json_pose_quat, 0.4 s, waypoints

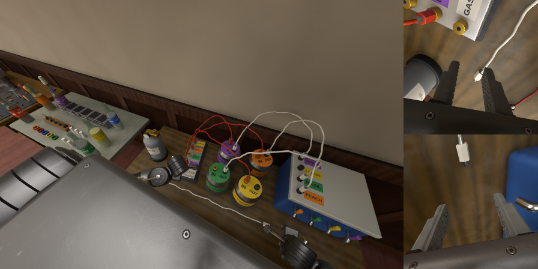R 320 -270 857, 37 -14 -92, 93 14 35, 60. L 340 306 894, 19 29 -94, -91 -32 -28, 31. Base. Camera 119 36 1611, 56 30 -77, 47 -88 0
{"right": {"position": [0.320, -0.270, 0.857], "rotation": [0.188, 0.654, 0.729, 0.070], "gripper": 0.060}, "left": {"position": [0.340, 0.306, 0.894], "rotation": [0.176, -0.811, 0.558, 0.004], "gripper": 0.031}, "base": [0.000, 0.000, 0.000]}

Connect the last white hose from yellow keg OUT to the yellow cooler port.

{"right": {"position": [0.345, -0.232, 0.783], "rotation": [0.238, 0.600, 0.745, -0.169]}, "left": {"position": [0.294, 0.424, 0.785], "rotation": [0.220, -0.714, 0.624, 0.228]}}
